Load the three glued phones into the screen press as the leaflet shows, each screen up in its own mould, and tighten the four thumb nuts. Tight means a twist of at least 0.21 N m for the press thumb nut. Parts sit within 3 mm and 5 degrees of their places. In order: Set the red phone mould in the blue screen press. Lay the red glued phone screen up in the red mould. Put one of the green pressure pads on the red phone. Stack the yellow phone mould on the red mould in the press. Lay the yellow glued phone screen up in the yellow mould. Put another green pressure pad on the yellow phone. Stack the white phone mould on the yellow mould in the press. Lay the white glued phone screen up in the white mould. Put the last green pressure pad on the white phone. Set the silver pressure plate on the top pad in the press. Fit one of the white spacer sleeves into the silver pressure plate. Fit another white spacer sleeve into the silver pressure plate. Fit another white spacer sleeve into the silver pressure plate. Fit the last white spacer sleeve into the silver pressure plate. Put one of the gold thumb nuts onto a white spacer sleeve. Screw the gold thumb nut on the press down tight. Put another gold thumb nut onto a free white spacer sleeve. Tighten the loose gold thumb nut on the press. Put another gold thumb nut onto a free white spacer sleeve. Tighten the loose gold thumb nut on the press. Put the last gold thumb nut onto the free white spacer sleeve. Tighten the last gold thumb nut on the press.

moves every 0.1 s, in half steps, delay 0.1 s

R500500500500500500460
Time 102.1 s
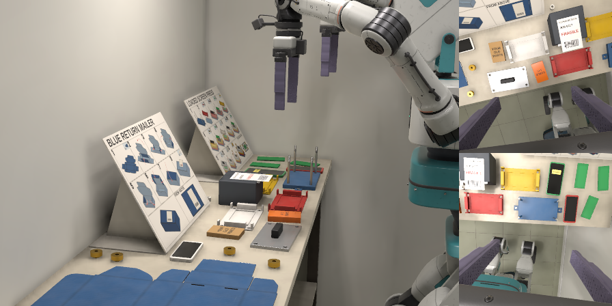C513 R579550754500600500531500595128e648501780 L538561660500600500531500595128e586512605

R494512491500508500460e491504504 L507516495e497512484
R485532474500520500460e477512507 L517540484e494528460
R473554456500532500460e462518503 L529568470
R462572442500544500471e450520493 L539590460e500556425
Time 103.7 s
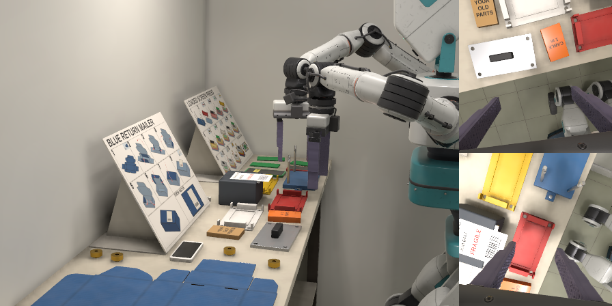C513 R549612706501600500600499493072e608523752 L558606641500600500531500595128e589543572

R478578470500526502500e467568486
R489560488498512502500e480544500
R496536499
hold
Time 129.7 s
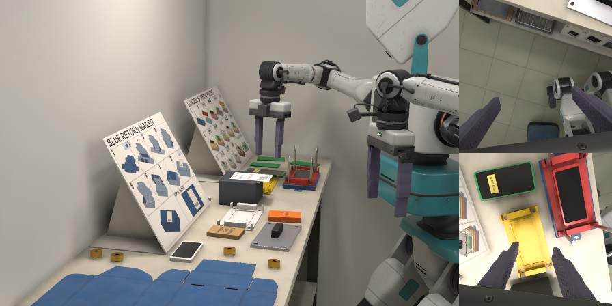C513 R534616750500600499577499436060e585556802 L588606588500600500478500598128e645550539

R502522624502564499500
R503522626502564499500
R503522626502564499500
R503522626502564499500
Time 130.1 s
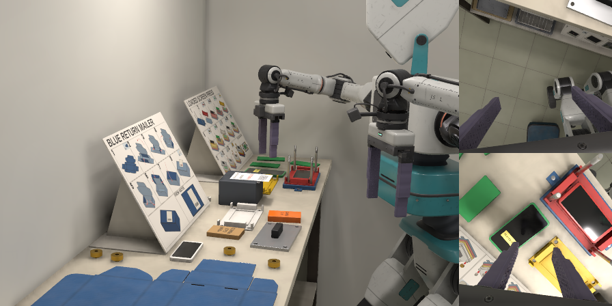C513 R535621777500600499538499408060e600569808 L588606588500600500478500598128e645550539

R503522626504564499500
R502522622504562499500
R501520614502558499500e515514500
R500514589502546501500
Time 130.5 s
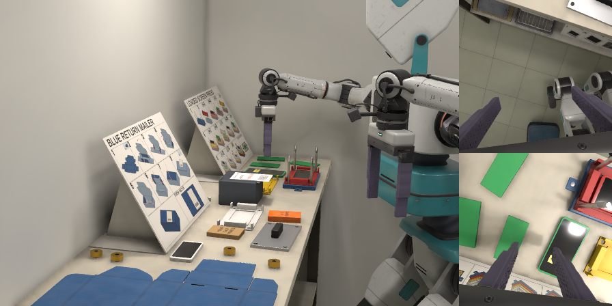C513 R536626800500600499497499400060e609574809 L588606588500600500478500598128e645550539

R500510560502530501500
R499504532504514501500
hold
hold
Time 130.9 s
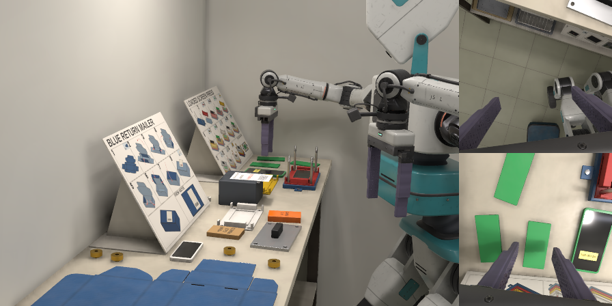C513 R537628814500600499473499404060e610576809 L588606588500600500478500598128e645550539

R498498501500500500500
hold
hold
R497506497
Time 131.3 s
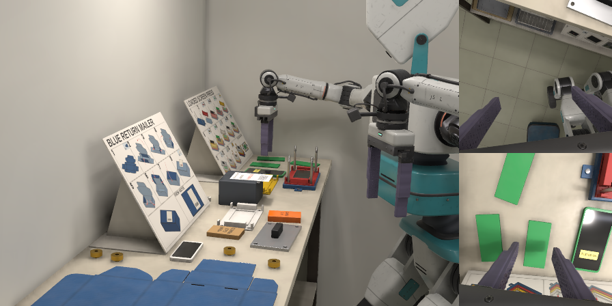C513 R536628815500600500473500404060e610575809 L588606588500600500478500598128e645550539

R495514495500498500500
R493516496
R495516497
R498528499
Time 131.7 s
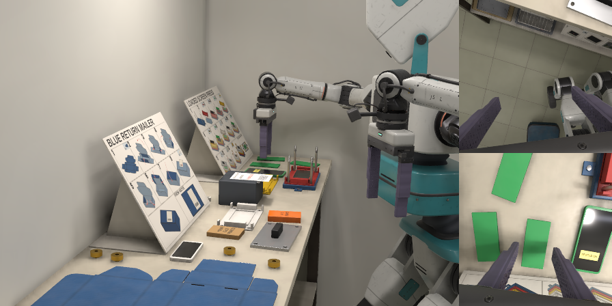C513 R535630814500600500473500404060e609575809 L588606588500600500478500598128e645550539

R500540500
R500536500
R500524500
R500514500
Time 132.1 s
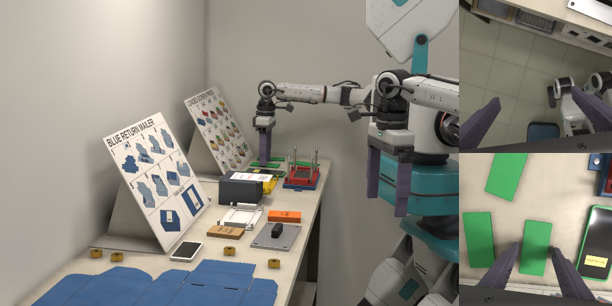C513 R535638814500600500473500404060e610575809 L588606588500600500478500598128e645550539

R500508500
hold
hold
R500500500500498500482
hold
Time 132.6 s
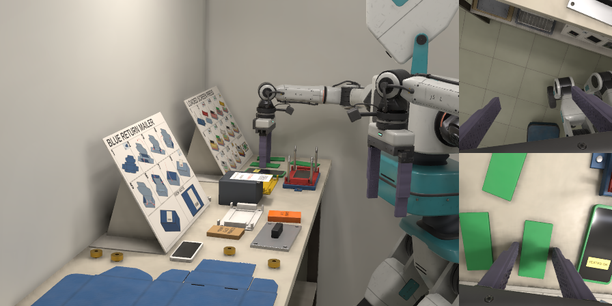C513 R535639814500600500473500404060e610575809 L588606588500600500478500598128e645550539

R500500500500500500500
hold
hold
hold
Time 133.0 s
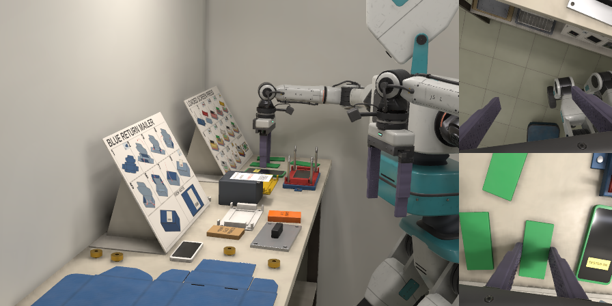C513 R535639814500600500474500403047e610575809 L588606588500600500478500598128e645550539

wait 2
R501470498500502500500e502506499
R504440493500508500500e498508499
R515418471500524500500
R526408447500542500500
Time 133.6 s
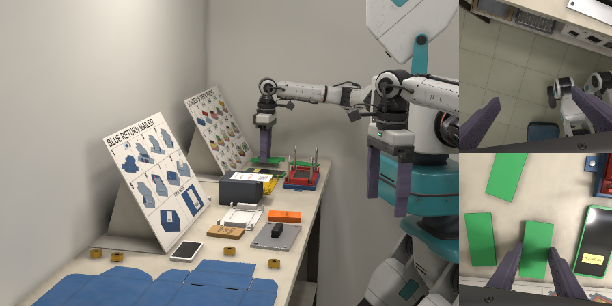C513 R535633813500600500471500404047e610576809 L588605588500600500478500598128e645550539

R539406431499556498500e507492502
R542412421499564498500e503476503
R544430415499568498500e505478503
R547450410497572497500e505480503
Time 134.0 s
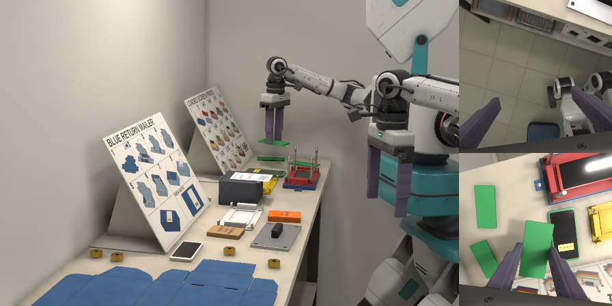C513 R541616802499600500442500418047e612575810 L589606588500600500478500598128e645550539

R547472410497574497500e512480505
R549490409498574499500e509478502
R548498407498574499500e507480502
R547504410498572499500e498484501
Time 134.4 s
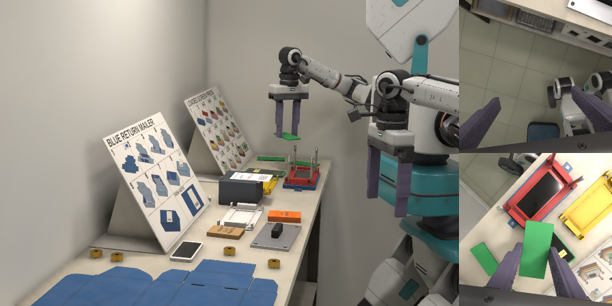C513 R551606783499600501409500459047e614571810 L588606588500600500478500598128e645550539

R544516413496568499500
R538530423496560499500
R526548451497538497500
R510562478497516497500
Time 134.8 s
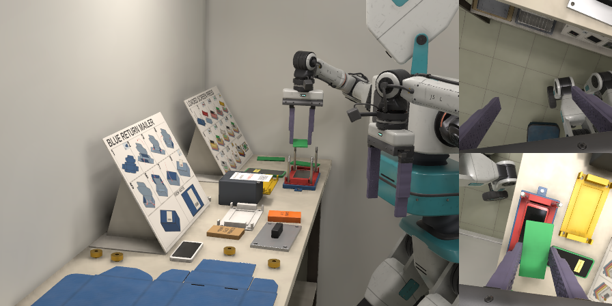C513 R561609763499600501401499515047e614568810 L588606588500600500478500598128e645550539

R502568493
R501566498
R502558499
R500546500
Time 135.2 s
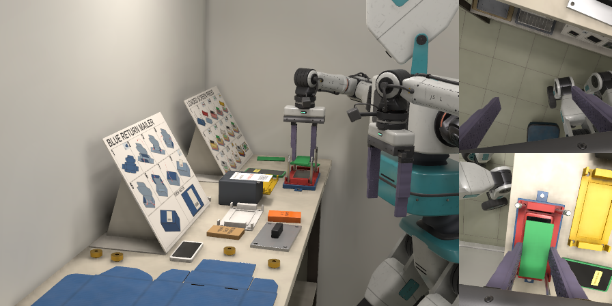C513 R563621760500600500403501522047e617568810 L588606588500600500478500598128e645550539

R500526500
R500508500
hold
hold
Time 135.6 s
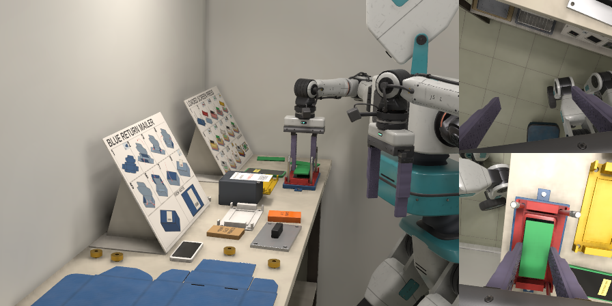C513 R563630760500600500402500522047e618567810 L588606588500600500478500598128e645550539

R499500502
R499504504
R501508504
R501512502
R500512500e499504498
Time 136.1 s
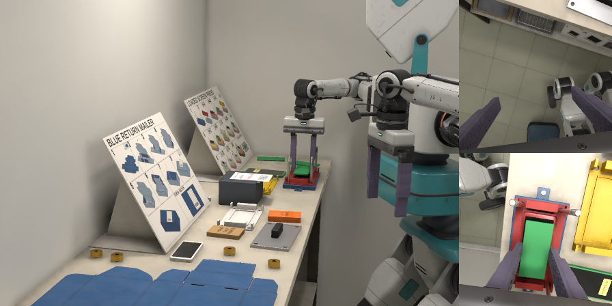C513 R563630760500600500402500522047e619567810 L588606588500600500478500598128e645550539

R499510498e500506500
hold
R500500500
hold
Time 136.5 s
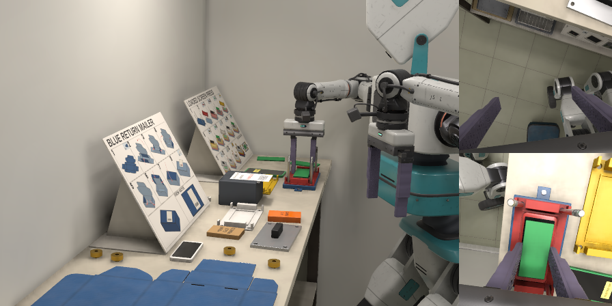C513 R563633760500600500402500522047e619568810 L588606588500600500478500598128e645550539

hold
R500500500500500500510
R500500500500500500507
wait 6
R498474501
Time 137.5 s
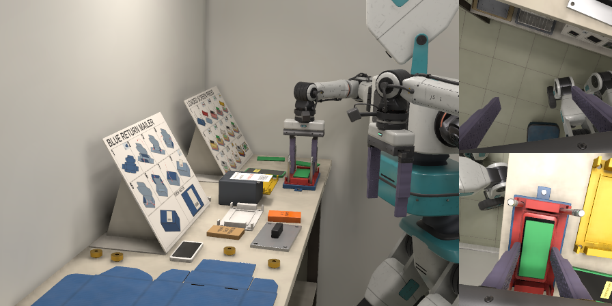C513 R563632760500600500402500522054e619568810 L588606588500600500478500598128e645550539

R493444498
R471424487
R447416476500500500540
R427422469500500500540
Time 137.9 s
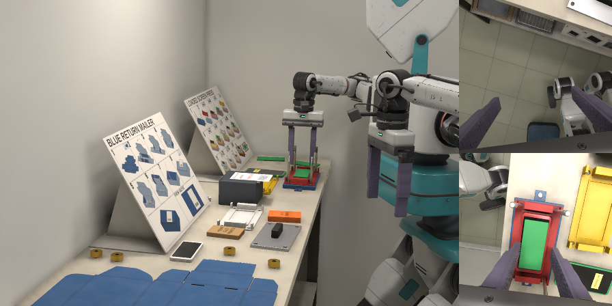C513 R560622759500600500402500522054e614567810 L589605588500600500478500598128e645550539

R410432463500502500540
R399454458502502499540
R398478456502500499540e394478455
R415518464500500500535
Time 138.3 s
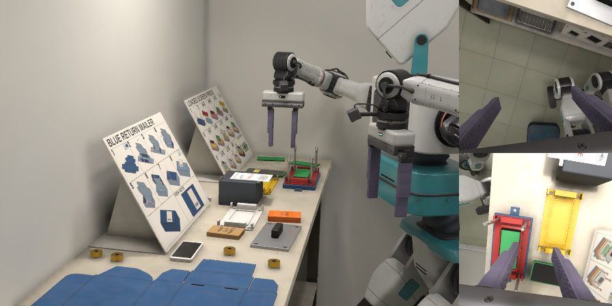C513 R542608752500600500403500523071e589564805 L589606588500600500478500598128e645550539

R439552476
R468576488
R489582497
R500570500
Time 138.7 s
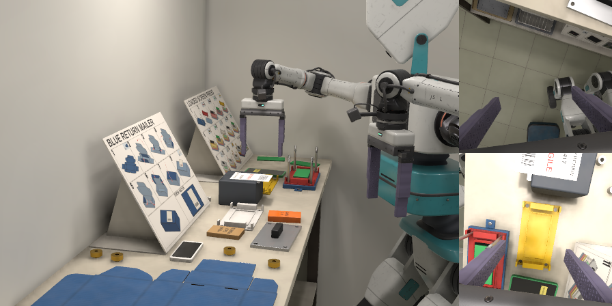C513 R528616746501600500403501523106e578563799 L588606588500600500478500598128e645550539

R502552499
R500528500
hold
hold
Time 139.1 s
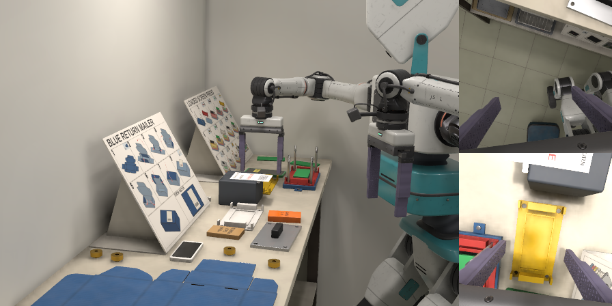C513 R528628746500600500403500523106e579566800 L588606588500600500478500598128e645550539

hold
R500514500
R499528502500498500500
R499540502
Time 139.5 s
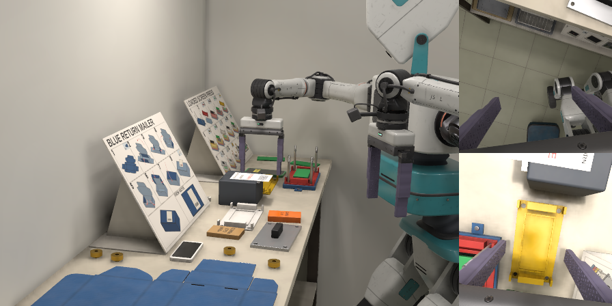C513 R528630746500600500403500523106e580566800 L588606588500600500478500598128e645550539

R500544500
R500536500
R500524500
R500512500
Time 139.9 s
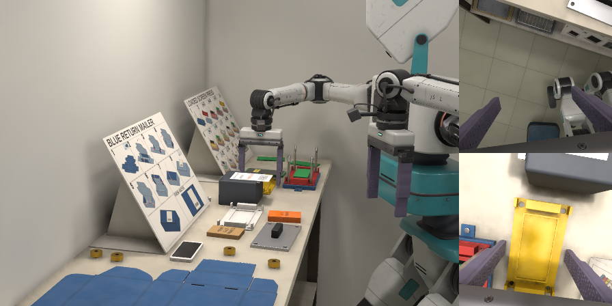C513 R528637746500600500402500522106e580568800 L588606588500600500478500598128e645550539

R500506500
R500502500
hold
R500500500500500500482
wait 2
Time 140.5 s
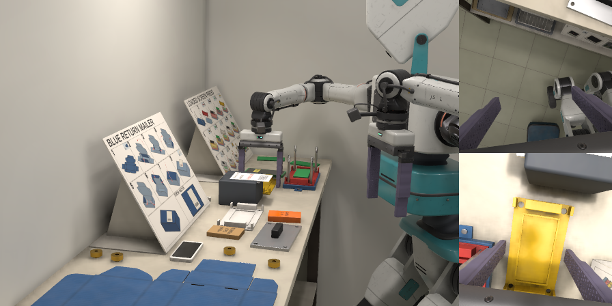C513 R528639746500600500402500522106e580568800 L588606588500600500478500598128e645550539

hold
hold
hold
hold
R500500500500500500493
R500500500500500500504
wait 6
R500470500
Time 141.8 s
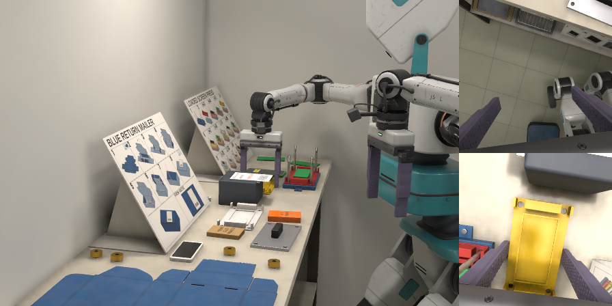C513 R528639746500600500402500522094e580568800 L588606588500600500478500598128e645550539

R500434500
R500400500
R504382501e496470495
R521382509
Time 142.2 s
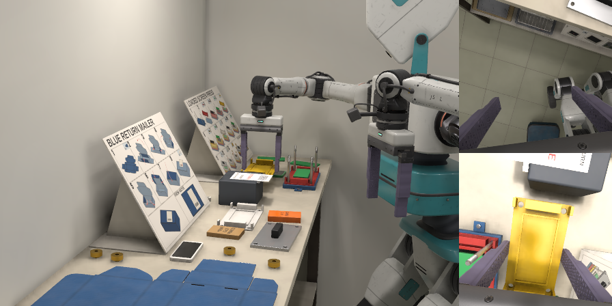C513 R528627746500600500402500522094e580566800 L588606588500600500478500598128e645550539

R547398518
R582440533
R608480544
R618500550
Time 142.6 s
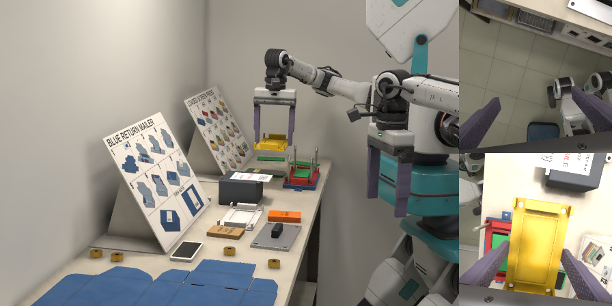C513 R541606751499600500402499522094e586562803 L588606588500600500478500598128e645550539

R613504545
R584514532
R549524519
R521522509
